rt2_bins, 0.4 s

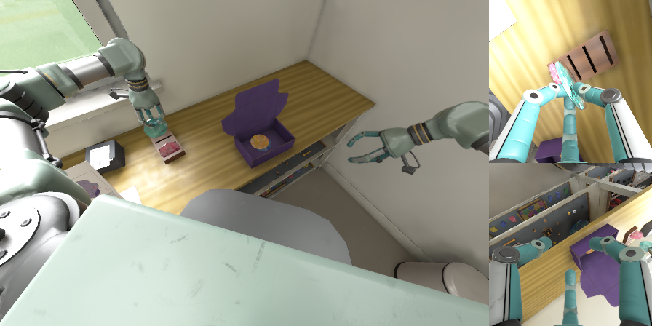R 504 -280 180, -2 58 -82, 4 82 57, 62, tips 0 -39 147, 34 20 146, -34 19 146. L 453 491 185, -13 10 -99, 61 79 0, 4, tips 0 13 147, 7 -6 145, -7 -5 145. Base. Head 15 59. Camera 91 18 664, 49 13 -86, 26 -97 0

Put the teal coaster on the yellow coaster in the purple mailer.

0 128 128 128 128 128 128 143 128 128 128 128 128 128 128 128 128 128 128 130 128 128 128 255 128 128 128 128 128 128 127 128 129 128 128 128 128 128
